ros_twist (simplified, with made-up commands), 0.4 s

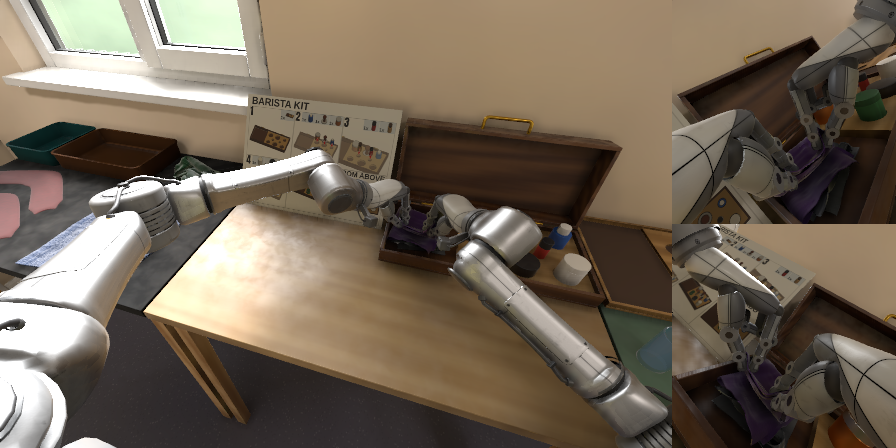R 705 -34 67, 32 23 -92, 86 33 38, 0, tips 17 43 135, 26 56 136, 3 51 135, -11 46 60. L 718 38 66, 25 -32 -91, -76 51 -39, 0, tips 17 -40 135, 25 -54 135, 8 -54 136, -11 -47 60. Base. Head 17 41. Camera 137 25 549, 71 22 -66, 29 -96 0

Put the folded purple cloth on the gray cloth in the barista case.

right_twist: {linear: {x: -0.027, y: 0.003, z: -0.031}, angular: {x: -0.01, y: 0.03, z: 0.00}}
right_gripper: {position: 0.000}
right_thumb: {thumb_x: 0.000, thumb_y: 0.000, thumb_z: 0.000}
right_index: {index_x: 0.000, index_y: 0.000, index_z: 0.000}
right_middle: {middle_x: 0.000, middle_y: 0.000, middle_z: 0.000}
right_ring: {ring_x: 0.000, ring_y: 0.000, ring_z: 0.000}
left_twist: {linear: {x: -0.024, y: 0.003, z: -0.028}, angular: {x: 0.00, y: 0.04, z: 0.00}}
left_gripper: {position: 0.000}
left_thumb: {thumb_x: 0.000, thumb_y: 0.000, thumb_z: 0.000}
left_index: {index_x: 0.000, index_y: 0.000, index_z: 0.000}
left_middle: {middle_x: 0.000, middle_y: 0.000, middle_z: 0.000}
left_ring: {ring_x: 0.000, ring_y: 0.000, ring_z: 0.000}
cmd_vel: {linear: {x: 0.000, y: 0.000}, angular: {z: 0.000}}
head: {pan: 0.00, tilt: 0.00}
